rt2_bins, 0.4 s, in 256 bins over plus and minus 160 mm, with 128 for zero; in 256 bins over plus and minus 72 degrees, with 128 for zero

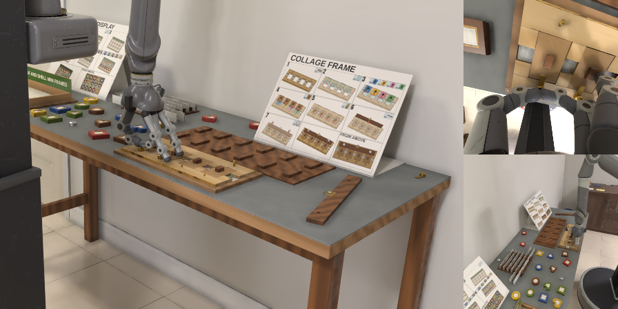R 416 8 32, 0 0 -100, 3 -100 0, 0, tips 0 -11 156, 30 106 170, 0 7 158, -30 108 170. Base. Camera -802 -980 539, 82 47 -32, 51 -86 6

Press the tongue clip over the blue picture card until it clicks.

0 128 127 145 128 128 128 255 128 128 128 128 125 130 128 128 128 128 128 128 128 128 128
